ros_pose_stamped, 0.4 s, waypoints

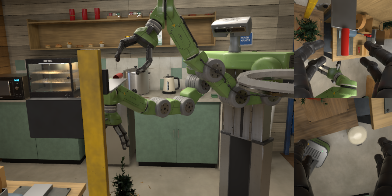R 675 -203 1103, 7 4 -100, 51 -86 0, 126, tips 18 -74 147, 18 74 147, -18 74 147, -18 -74 147. L 704 5 1478, 64 -10 -76, 59 -58 56, 73, tips 18 47 147, 18 -42 146, -18 -42 146, -18 44 146. Camera 1239 780 1555, -61 -77 -21, -78 63 -3
right_pose: {position: {x: 0.6752, y: -0.2030, z: 1.1029}, orientation: {x: -0.963, y: -0.266, z: -0.038, w: 0.010}}
right_gripper: {position: 0.1261}
right_thumb: {thumb_x: 0.0184, thumb_y: -0.0738, thumb_z: 0.1467}
right_index: {index_x: 0.0184, index_y: 0.0736, index_z: 0.1467}
right_middle: {middle_x: -0.0184, middle_y: 0.0736, middle_z: 0.1467}
right_ring: {ring_x: -0.0184, ring_y: -0.0736, ring_z: 0.1467}
left_pose: {position: {x: 0.7036, y: 0.0055, z: 1.4783}, orientation: {x: 0.843, y: 0.413, z: 0.282, w: 0.196}}
left_gripper: {position: 0.0731}
left_thumb: {thumb_x: 0.0184, thumb_y: 0.0467, thumb_z: 0.1466}
left_index: {index_x: 0.0184, index_y: -0.0424, index_z: 0.1463}
left_middle: {middle_x: -0.0184, middle_y: -0.0424, middle_z: 0.1463}
left_ring: {ring_x: -0.0184, ring_y: 0.0437, ring_z: 0.1465}

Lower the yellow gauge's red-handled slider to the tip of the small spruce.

right_pose: {position: {x: 0.6753, y: -0.2029, z: 1.1028}, orientation: {x: -0.963, y: -0.266, z: -0.039, w: 0.010}}
left_pose: {position: {x: 0.7195, y: -0.0008, z: 1.4642}, orientation: {x: 0.843, y: 0.412, z: 0.283, w: 0.198}}
left_gripper: {position: 0.0594}
left_thumb: {thumb_x: 0.0184, thumb_y: 0.0397, thumb_z: 0.1466}
left_index: {index_x: 0.0184, index_y: -0.0347, index_z: 0.1463}
left_middle: {middle_x: -0.0184, middle_y: -0.0347, middle_z: 0.1463}
left_ring: {ring_x: -0.0184, ring_y: 0.0358, ring_z: 0.1465}
